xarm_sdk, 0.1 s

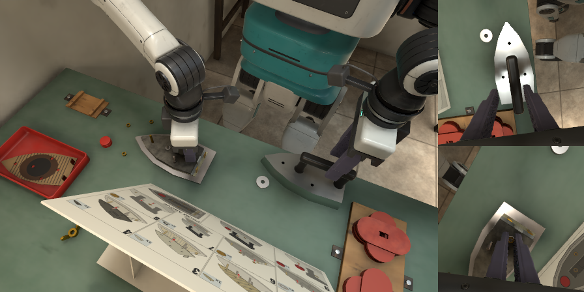R 430 -80 38, 0 0 -100, 84 54 0, 10. L 325 210 120, 0 -1 -100, -99 -13 0, 46. Base. Camera 666 118 580, -46 -24 -86, -52 85 4
right.set_servo_cartesian([430.1, -80.3, 37.5, 179.9, -0.2, 122.8])
right.set_gripper_position(68)
left.set_servo_cartesian([325.1, 210.4, 119.9, 180.0, -0.3, -82.3])
left.set_gripper_position(304)
base.move(0.0, 0.0, 0.0)

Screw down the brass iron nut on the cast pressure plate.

right.set_servo_cartesian([430.2, -80.3, 36.5, 179.9, -0.2, 104.6])
right.set_gripper_position(42)
left.set_servo_cartesian([325.2, 210.6, 119.6, 180.0, -0.3, -82.3])
